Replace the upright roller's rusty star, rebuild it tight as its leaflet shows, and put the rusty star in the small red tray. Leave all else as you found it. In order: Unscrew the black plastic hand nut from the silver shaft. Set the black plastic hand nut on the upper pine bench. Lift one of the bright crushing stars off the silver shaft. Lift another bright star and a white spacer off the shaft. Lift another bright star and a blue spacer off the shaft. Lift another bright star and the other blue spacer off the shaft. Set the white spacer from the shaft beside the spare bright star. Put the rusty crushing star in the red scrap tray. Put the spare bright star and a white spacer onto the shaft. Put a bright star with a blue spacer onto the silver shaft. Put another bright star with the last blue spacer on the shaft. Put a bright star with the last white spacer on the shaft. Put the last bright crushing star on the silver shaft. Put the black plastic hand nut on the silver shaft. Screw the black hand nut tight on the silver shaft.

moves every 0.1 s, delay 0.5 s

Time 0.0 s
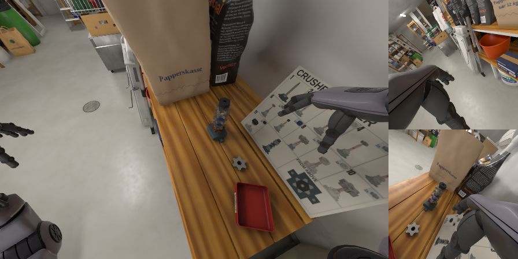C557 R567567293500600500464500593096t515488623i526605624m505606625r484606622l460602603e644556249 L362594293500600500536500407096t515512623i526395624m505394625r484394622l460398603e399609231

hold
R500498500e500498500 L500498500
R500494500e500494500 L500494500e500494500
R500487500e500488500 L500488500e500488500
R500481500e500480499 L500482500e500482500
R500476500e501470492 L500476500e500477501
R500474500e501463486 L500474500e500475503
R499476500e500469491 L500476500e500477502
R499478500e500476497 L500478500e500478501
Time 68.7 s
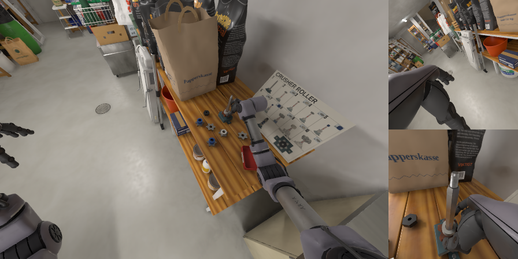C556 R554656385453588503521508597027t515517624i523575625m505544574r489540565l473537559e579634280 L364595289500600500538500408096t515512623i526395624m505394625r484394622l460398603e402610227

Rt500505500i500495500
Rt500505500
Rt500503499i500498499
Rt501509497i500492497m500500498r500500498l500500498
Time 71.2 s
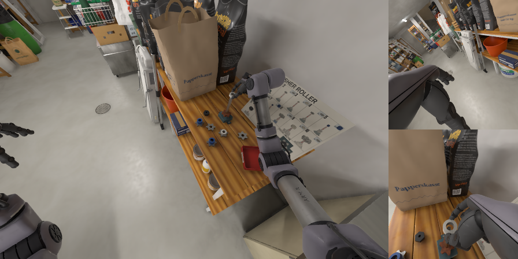C556 R554618384453588503522508597014t514527624i522567625m505545563r488543556l472539551e579621291 L364594289500600500538500408096t515512623i526395624m505394625r484394622l460398603e402610227

R525526463499500497500
R524530465499500497500
R520535469499499497500
R518540471499499497500
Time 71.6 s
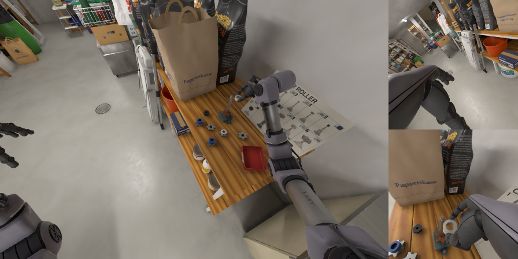C556 R563622373457590503522507597014t514527624i522567625m505545563r488543556l472539551e594627283 L364594289500600500538500408096t515512623i526395624m505394625r484394622l460398603e402610227

R516542475499500497500
R514539480500500498500t504515496l500501500
R510531485500500499500
R506519491500500499500
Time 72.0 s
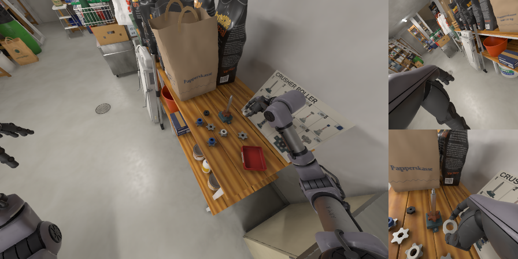C556 R573634358462592503522506597014t514527624i522567625m505545563r488543556l472539551e619625265 L364594289500600500538500408096t515512623i526395624m505394625r484394622l460398603e402610227

R503509497
R502505498
hold
hold
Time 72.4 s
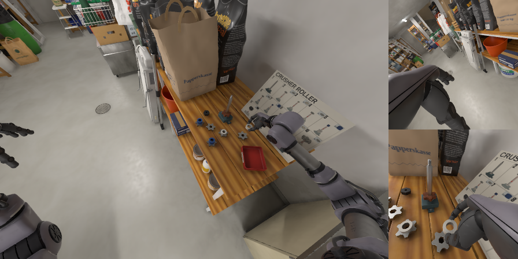C556 R579651349465594502522506597014t515527624i522567625m505545563r488543556l472540551e631619252 L364595289500600500538500408096t515512623i526395624m505394625r484394622l460398603e402610227

hold
R497506501
R494513501
R491522501
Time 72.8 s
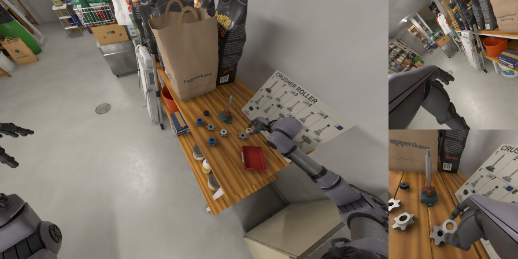C556 R580653348466594503522506597014t515527624i522567625m505545563r488543556l472540551e632619251 L364595289500600500538500408096t515512623i526395624m505394625r484394622l460398603e402610227

R490527501
R492523501
R496515500t502511498i499488497
Rt501504499i500496499
R500502500t500499500i500501500
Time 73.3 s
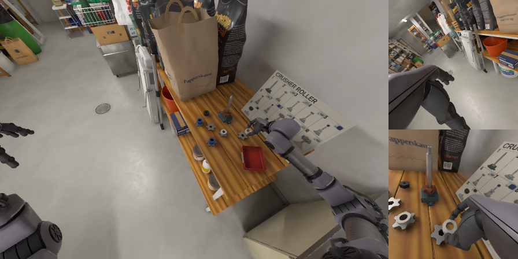C556 R578657348466594502522506597014t516527624i522567625m505545563r488543556l472540551e626627250 L364595289500600500538500408096t515512623i526395624m505394625r484394622l460398603e402610227

hold
R500502499t500499500i500501500
Rt500499500i500501500
Rt500497500i500503500
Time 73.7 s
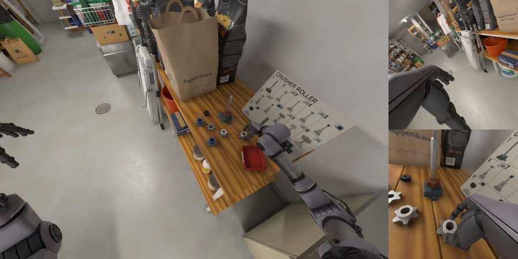C556 R576665348466594503522506597015t516526624i522567625m505545563r488543556l472540551e619635248 L364594289500600500538500408096t515512623i526395624m505394625r484394622l460398603e402610227

Rt500492500i501507500m500499503r500499503l500499502
Rt499491500i501508500m500500506r500498506l500499504
Rt499492500i501509501m500500506r500497507l500499504
Rt500498500i501508501m500500506r500499505l500499505
Rt500501500i501507501m500499505r500500504l500499504
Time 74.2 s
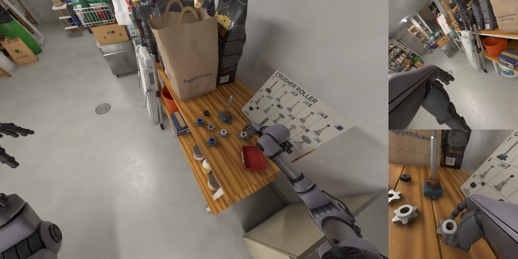C556 R576665348466594503522505597017t516524624i522569625m505545563r488543556l472540551e619635248 L364595289500600500538500408096t515512623i526395624m505394625r484394622l460398603e402610227

Rl500499504
Rm500500502r500500502l500499502
Ri500497500
Ri500496500m500500501
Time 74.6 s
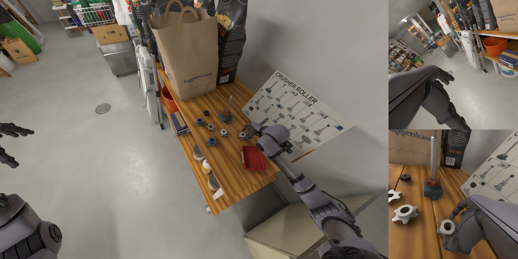C556 R576665348466594503522505597029t515516624i523575625m505544570r489540563l473539556e619635248 L364595289500600500538500408096t515512623i526395624m505394625r484394622l460398603e402610227

Ri500495500
R500500500t500501500i500498500
R498500500t500506500i500494500m500500499r500500499l500500499
R496499500t500510499i499491499m500500497r500500497l500500497
Rt501513498i499488498
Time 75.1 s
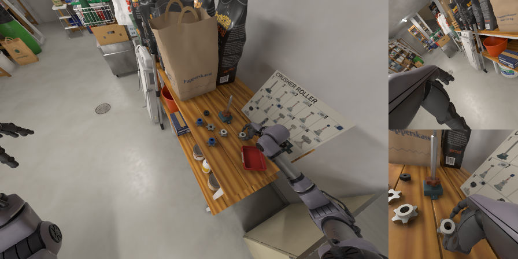C556 R576666348466594503522506597028t515517624i523578626m505543574r489540566l473538559e619635248 L364594289500600500538500408096t515512623i526395624m505394625r484394622l460398603e402610227

Rt501512498i499488498m500500497r500500497l500500498
Rm500500497r500500497l500500498
Ri499488497m500500497l500500498
Rm500500497r500500497l500500498
Rm500500497l500501498
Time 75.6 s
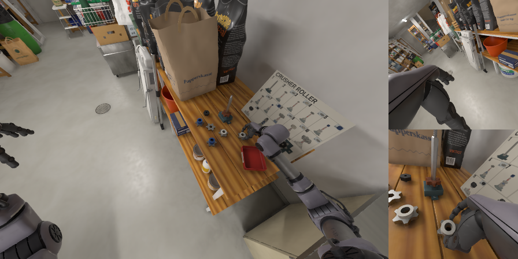C556 R575665348466594502522506597023t515521624i523574626m505543572r489540564l473538557e618636248 L364594289500600500538500408096t515512623i526395624m505394625r484394622l460398603e402610227

Rm500500497r500501497l500501498
hold
Ri499489498m500500498l500500498
R500499501t501508498i499492498m500500501r500500501l500500501
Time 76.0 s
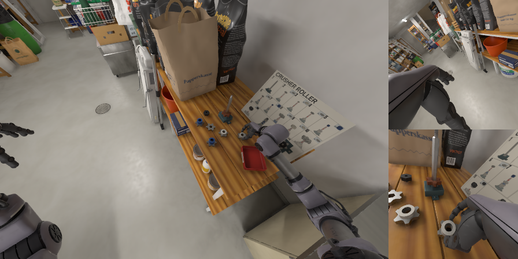C556 R575665348466594502522506597023t514521624i523574626m505543568r489540561l473538555e618636248 L364594289500600500538500408096t515512623i526395624m505394625r484394622l460398603e402610227

R499498500t501501500i500498500m500500506r500499505l500499504
Rt501496500i500501500m500500509r500499506l500499505
R498499499t501497500r500499506l500499505
R498499499i500501500r500500504l500500504
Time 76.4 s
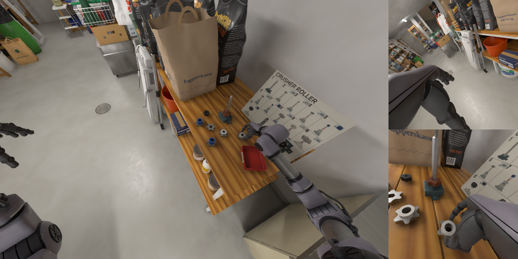C556 R575665348466594502522506597023t514521624i523574625m505543565r488541557l473539552e618636248 L364594289500600500538500408096t515512623i526395624m505394625r484394622l460398603e402610227

R498500499
Rm500500501
hold
Rt500502500i500499500
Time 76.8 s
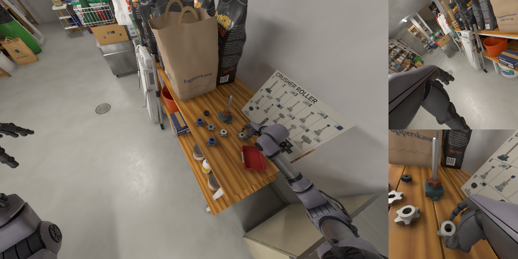C556 R574665348466594502522506597025t515519624i523574625m505543573r489540563l473537557e617636248 L364594289500600500538500408096t515512623i526395624m505394625r484394622l460398603e402610227

Rt500505500i500496500
hold
Rt500504500i500496500
Rt500503500i500496500
Rt500503500i500496500
Rt500504500i500496500
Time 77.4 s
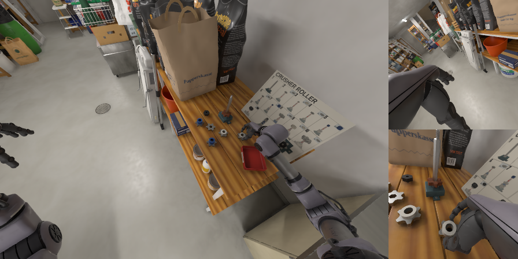C556 R574665348466594503522506597025t515519624i523574625m505543574r489540566l473538560e617636248 L364594289500600500538500408096t515512623i526395624m505394625r484394622l460398603e402610227

Rt500501500i500498500
Rt500506498i499493498m500500498r500500499l500500499
Rt501512497i499488496m500500497r500500497l500500497
Rt501514497i499487496m500500497
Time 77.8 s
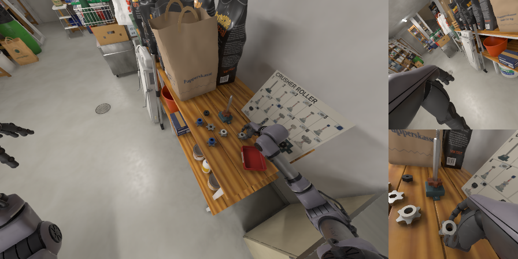C556 R574665348466594502522506597016t515524624i522568626m505543574r489540566l473538560e617636248 L364594289500600500538500408096t515512623i526395624m505394625r484394622l460398603e402610227

Rt502514497m500500497r500500497l500500497
Rm500500497r500500497l500500498
Rm500500497l500500498
Ri499487497m500500497r500500497l500500498
hold
R500499500t503513497i499487496m500500497r500501497l500501498
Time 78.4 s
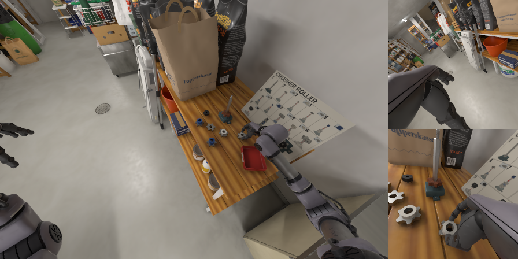C556 R574665348466594502522506597014t514525624i522566625m505543571r489540563l473538557e617636248 L364594289500600500538500408096t515512623i526395624m505394625r484394622l460398603e402610227

R500498500
R502498500m500500497r500501498l500501498
R503499501
hold
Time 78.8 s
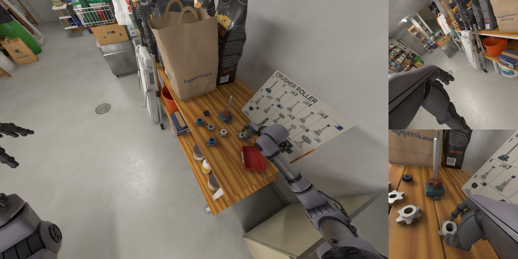C556 R574665348466594502522506597014t514526624i522566626m505543567r489540559l473538554e617636248 L364594289500600500538500408096t515512623i526395624m505394625r484394622l460398603e402610227

R501501501m500501499r500502499l500501499
hold
hold
hold
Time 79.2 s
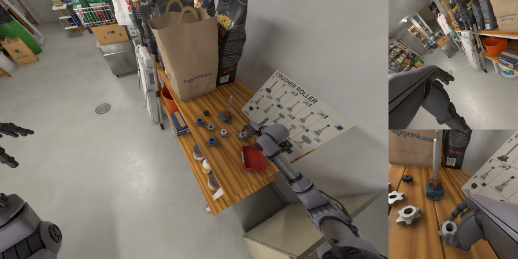C556 R575664348466594502522506597014t514525624i522566625m505543564r488541557l473539552e618635248 L364595289500600500538500408096t515512623i526395624m505394625r484394622l460398603e402610227

Rt501507499i499494499
Rt499500500i500499500
Rt500499500i500501500
hold
Rt501499500i500501500
Ri500501500
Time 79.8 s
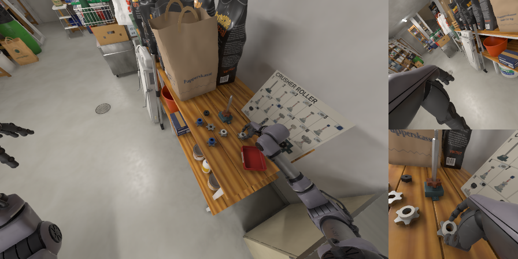C556 R575665348466594502522506597015t514525624i522566625m505544563r488543555l472540551e618635248 L364594289500600500538500408096t515512623i526395624m505394625r484394622l460398603e402610227

Rt500495500i500505500m500500501l500500501
Rt500495500i500506500m500499505r500498504l500499504
Rm500498507r500497506l501498505
Rm500499507r500498507l501498506
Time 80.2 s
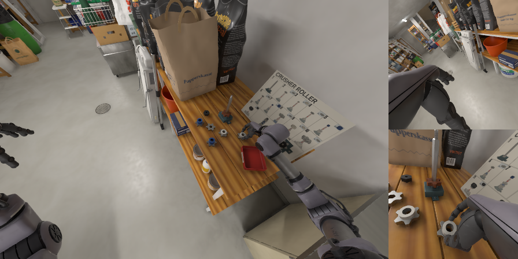C556 R575665348466594502522506597018t514523624i522568626m505544563r488543555l472540551e618635248 L364594289500600500538500408096t515512623i526395624m505394625r484394622l460398603e402610227

Ri500501500m500500506r500499506
Rm500501504l500500503
Rr500500503
hold
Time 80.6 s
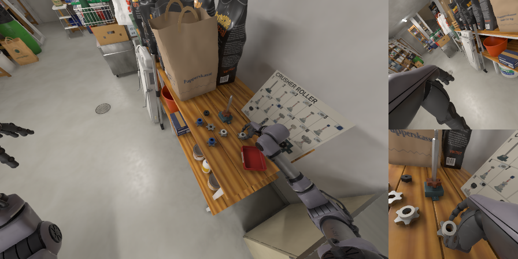C556 R575665348466594502522506597024t514519624i523573626m505544566r488542558l473539554e618635248 L364594289500600500538500408096t515512623i526395624m505394625r484394622l460398603e402610227

Rr500500501
Rt501500500
hold
R500495500t500497500i500503500
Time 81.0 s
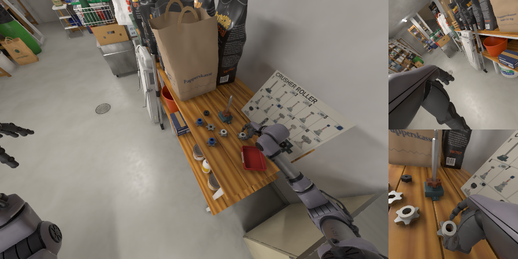C556 R575665348466594502522506597026t514518624i523575626m505543574r489540565l473538559e618635248 L364594289500600500538500408096t515512623i526395624m505394625r484394622l460398603e402610227

R501487500t500496500i500504500
R503479503t500497500i500503500
R505474507t500496500i500503500
R500477518500500502500
R490485533500500504500t500498500i500502500
R480492543500500505500
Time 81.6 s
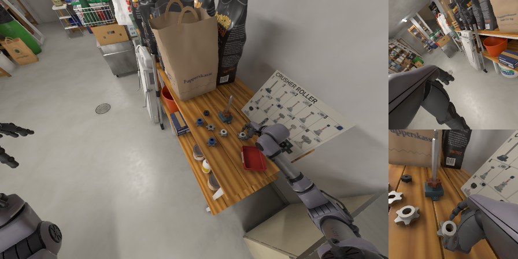C556 R575663348466594502522506597028t515517624i523576626m505544574r489540566l473538559e620634249 L364594289500600500538500408096t515512623i526395624m505394625r484394622l460398603e402610227

R476493547500500505500
R476494548501500505500
R475494548501500505500
R475501540501500504500
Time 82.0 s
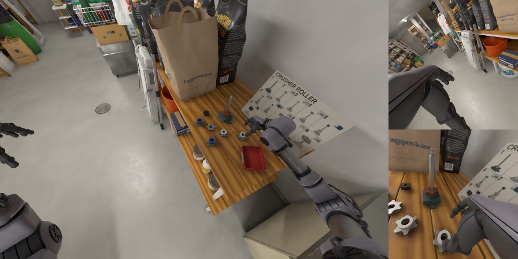C556 R575653354464593503522506597034t515512624i523580626m505544574r489540566l473538559e616632258 L364595289500600500538500408096t515512623i526395624m505394625r484394622l460398603e402610227

R474512530
R478522517501501501500t500504500i500497500
R485523507t500508500i499493500r500500499
R493518502t500501500i500499500r500499500
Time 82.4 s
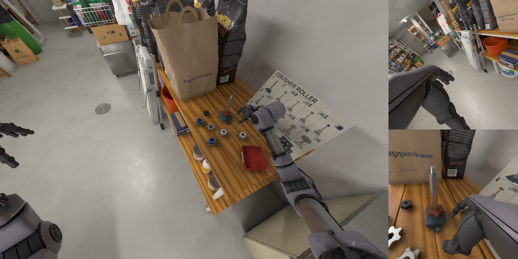C556 R565650374456590502521508597035t515512624i524580626m505544574r489540566l473538559e592635275 L364594289500600500538500408096t515512623i526395624m505394625r484394622l460398603e402610228

Rt501503500i500496500
Rt500498500i500501500r500500501
hold
Rt500502500i500497500
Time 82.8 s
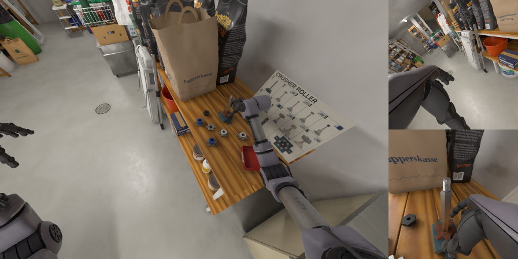C556 R555656385453588503521508597032t515514624i523579626m505544574r489540566l473538559e579634280 L364594289500600500538500408096t515512623i526395624m505394625r484394622l460398603e402610227

Rt500505500i500495500
Ri500495500
Rt500505500i500499500
Rt500509499i499490498m500500499r500500498
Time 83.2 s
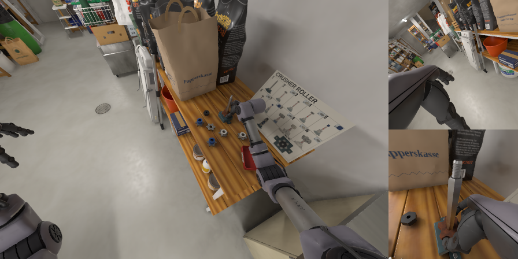C556 R554659385453588503522508597029t515516624i523576626m505544574r489540567l473538559e578635280 L364594289500600500538500408096t515512623i526395624m505394625r484394622l460398603e402610227

Rt501520495i498479494m500500497r500500497l500500498
Rt503528492i498471490r500500497
Rm500500497r500500497l500500497
Rt504528492i497470490m500500497r500500497
Rm500500497r500500497l500500498
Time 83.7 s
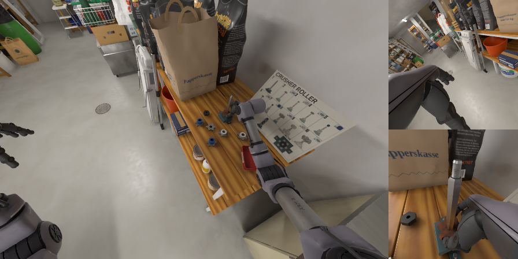C556 R554659385453588503522508597024t515520625i523573626m505544574r489540566l473538559e578635280 L364594289500600500538500408096t515512623i526395624m505394625r484394622l460398603e402610227

Rm500500497r500500497l500500498
hold
Rm500500497r500501497l500501498
R501497500
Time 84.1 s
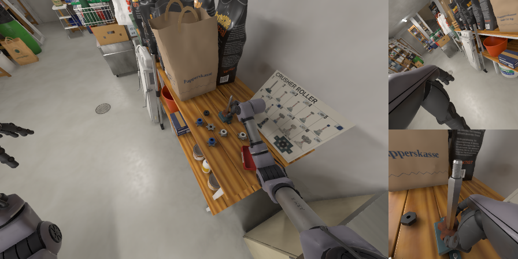C556 R553659385453588503522508597021t514522624i523572626m505544570r489540562l473538556e578635280 L364594289500600500538500408096t515512623i526395624m505394625r484394622l460398603e402610227

R501491500t506528491m500500497r500501498l500501498
R501480500
R501467500t506527492m500501498r500501499l500501498
R500459500
R500454500
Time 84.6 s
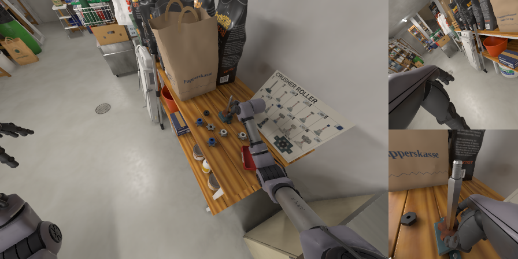C556 R553659385453588503522508597021t513522624i523572626m505544566r488541558l473538554e578635280 L364594289500600500538500408096t515512623i526395624m505394625r484394622l460398603e402610227

R500454500
R501453500
R501455500
R500457501
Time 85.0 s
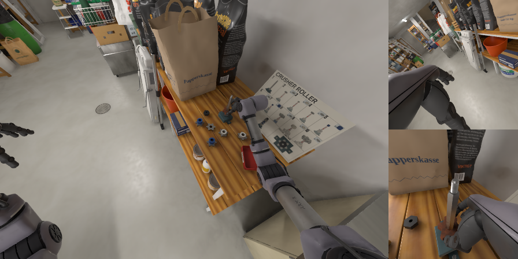C556 R554649385453588504522508597021t514522624i523572626m505544563r488542556l472539551e579632282 L364594289500600500538500408096t515512623i526395624m505394625r484394622l460398603e402610227

R501462499500498500500
R503471495500495500500
R506483489500491499500
R509493483501486499500t507528492i498470489r500501499l500501500
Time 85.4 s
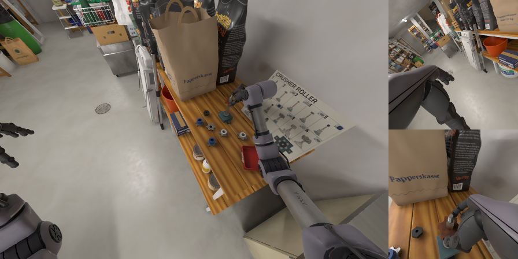C556 R554629385453588504522508597022t514522624i523572626m505545563r488542556l472540551e579625289 L364594289500600500538500408096t515512623i526395624m505394625r484394622l460398603e402610227

R510500479502482499500
R511504477502481499500
R510506477502481499500
R510509477502481499500
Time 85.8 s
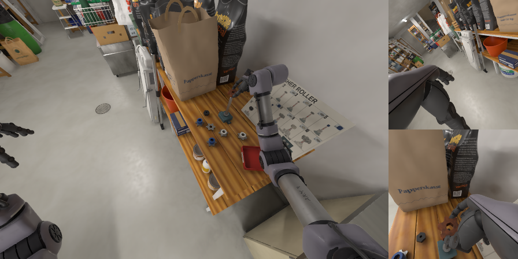C556 R554615383453588502517507598021t513522624i523572626m505545563r488542556l472540551e581620292 L364595289500600500538500408096t515512623i526395624m505394625r484394622l460398603e402610227

R509511478502481499500
R508513479502481499500
R507513479502480499500
R508514478502480499500
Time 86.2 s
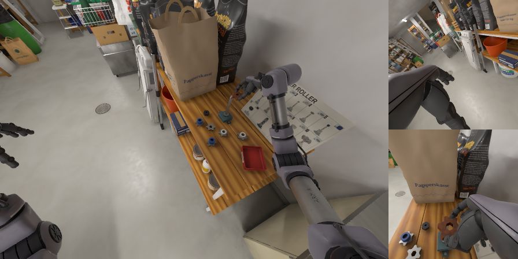C556 R559615374456590493492504600022t515522624i523572626m505545563r488543555l472541551e596620287 L364594289500600500538500408096t515512623i526395624m505394625r484394622l460398603e402610227

R508513479502481499500
R508513479502481499500
R507513479502481499500
R507513478501481499500
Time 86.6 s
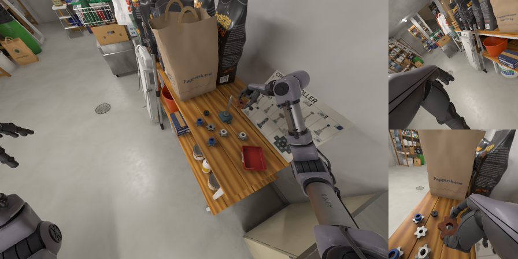C556 R563621364462591484464501593022t515522624i523572626m505545563r488543555l472541551e610618280 L364594289500600500538500408096t515512623i526395624m505394625r484394622l460398603e402610227

R507513478501482499500
R507513478502481499500
R507513478502481499500
R507513478502481498500
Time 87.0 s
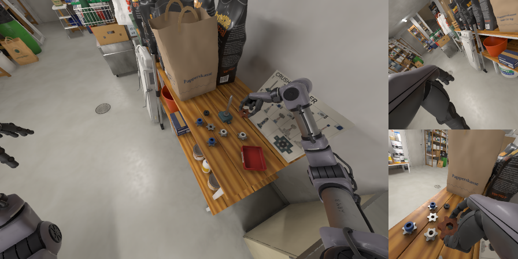C556 R567626355470593477439500579022t515522624i523572626m505545563r488543555l472541551e619614275 L364594289500600500538500408096t515512623i526395624m505394625r484394622l460398603e402610227

R507513477502481498500
R507513477502481499500
R507513478501481499500
R507513477501481498500
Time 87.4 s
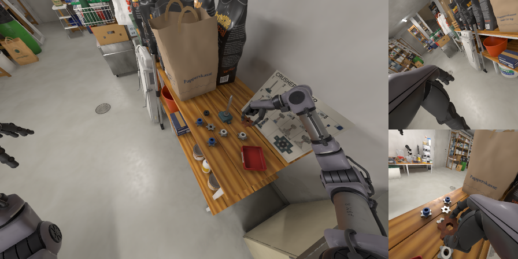C556 R570632345479594473420499559022t515522624i523572626m505545563r488543555l472541551e625611271 L364594289500600500538500408096t515512623i526395624m505394625r484394622l460398603e402610227

R506513477502481498500
R506513477502481499500
R506513477502481499500
R507513477502482498500
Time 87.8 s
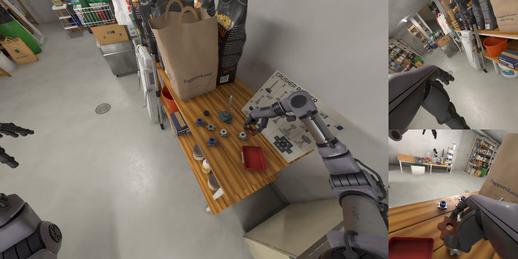C556 R573638335489595471406499534022t515522624i523572626m505545563r488543555l472541551e629610268 L364595289500600500538500408096t515512623i526395624m505394625r484394622l460398603e402610227

R507512476501481498500
R506512477501481499500
R505511481501484499500
R504507487501490499500
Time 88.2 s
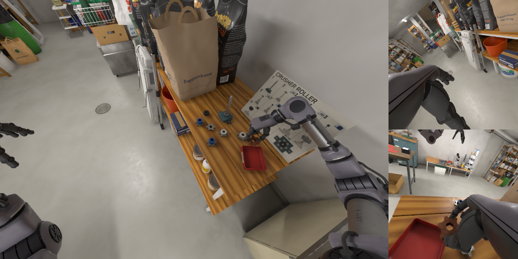C556 R577644325499596473400501506022t515522624i523572626m505545563r488543555l472541551e631609265 L364594289500600500538500408096t515512623i526395624m505394625r484394622l460398603e402610227

R502503493501495499500
R501501497500498499500
R501500499500499500500
R500500500
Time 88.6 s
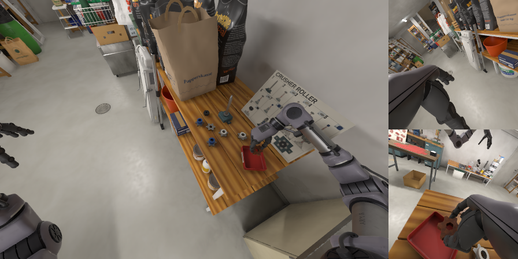C556 R580650315508597476402503479022t515522624i523572626m505545563r488543555l472541551e633609262 L364594289500600500538500408096t515512623i526395624m505394625r484394622l460398603e402610227

hold
hold
hold
R500507501
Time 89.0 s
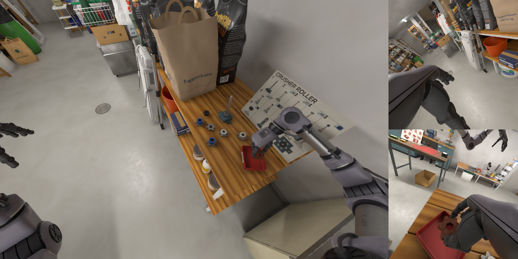C556 R581652313511597478404504472022t515522624i523572626m505545563r488543555l472541551e634609261 L364594289500600500538500408096t515512623i526395624m505394625r484394622l460398603e402610227

R500517502
R500528501
R500533501
R500527500
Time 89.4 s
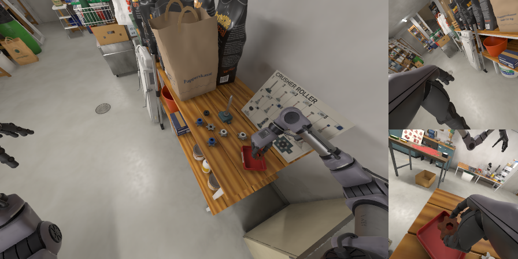C556 R581652313511597478404504472022t515522624i523572626m505545563r488543555l472541551e634609261 L364594289500600500538500408096t515512623i526395624m505394625r484394622l460398603e402610227

R500517500t505521495i498477493
R501507501t501507499i499492499
R500502500t499500500i500501500
Rt499500500
